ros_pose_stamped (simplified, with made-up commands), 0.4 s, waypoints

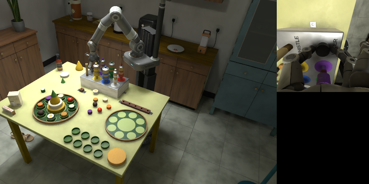R 428 -210 977, 0 0 -100, -88 -47 0, 48, tips 0 -37 176, 30 117 163, 0 34 178, -30 113 167. Base. Camera 1183 1558 2133, -49 -63 -60, -82 56 8
pose: {position: {x: 0.4279, y: -0.2103, z: 0.9769}, orientation: {x: -0.858, y: 0.513, z: 0.000, w: 0.001}}
gripper: {position: 0.0482}
thumb: {thumb_x: 0.0000, thumb_y: -0.0371, thumb_z: 0.1755}
index: {index_x: 0.0303, index_y: 0.1172, index_z: 0.1629}
middle: {middle_x: 0.0000, middle_y: 0.0344, middle_z: 0.1778}
ring: {ring_x: -0.0303, ring_y: 0.1129, ring_z: 0.1669}
base: {forward: 0.0000, left: 0.0000, turn_left: 0.000}

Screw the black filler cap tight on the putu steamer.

pose: {position: {x: 0.4283, y: -0.2110, z: 0.9777}, orientation: {x: -0.995, y: 0.098, z: 0.000, w: 0.000}}
gripper: {position: 0.0470}
thumb: {thumb_x: 0.0000, thumb_y: -0.0348, thumb_z: 0.1755}
index: {index_x: 0.0303, index_y: 0.1241, index_z: 0.1570}
middle: {middle_x: 0.0000, middle_y: 0.0324, middle_z: 0.1778}
ring: {ring_x: -0.0303, ring_y: 0.1248, ring_z: 0.1568}
